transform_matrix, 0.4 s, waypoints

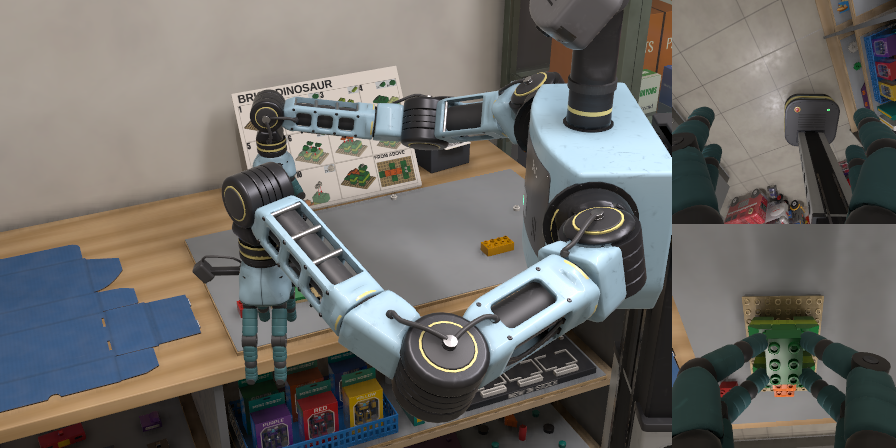R 566 -423 140, -2 -1 -100, -94 -35 2, 24, tips 18 -20 130, 19 20 131, -19 20 131, -19 -20 131. L 489 228 297, 0 0 -100, 0 -100 0, 112, tips 19 66 131, 19 -66 131, -19 -66 131, -19 66 131. Base. Camera 322 1175 1012, 7 -87 -49, -100 -6 -4
right matrix: 0.354 -0.935 -0.016 0.566 -0.935 -0.354 -0.010 -0.423 0.003 0.018 -1.000 0.140; gripper: 0.024; thumb: 0.018 -0.020 0.130; index: 0.019 0.020 0.131; middle: -0.019 0.020 0.131; ring: -0.019 -0.020 0.131
left matrix: 1.000 0.000 -0.002 0.489 0.000 -1.000 0.000 0.228 -0.002 0.000 -1.000 0.297; gripper: 0.112; thumb: 0.019 0.066 0.131; index: 0.019 -0.066 0.131; middle: -0.019 -0.066 0.131; ring: -0.019 0.066 0.131
base: 0.000 0.000 0.000

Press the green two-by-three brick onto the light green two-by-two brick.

right matrix: 0.354 -0.935 -0.016 0.566 -0.935 -0.354 -0.010 -0.423 0.004 0.019 -1.000 0.127; gripper: 0.010; thumb: 0.018 0.008 0.115; index: 0.019 -0.023 0.101; middle: -0.019 -0.024 0.101; ring: -0.019 0.024 0.101
left matrix: 1.000 0.000 -0.002 0.489 0.000 -1.000 0.001 0.229 -0.002 -0.001 -1.000 0.297
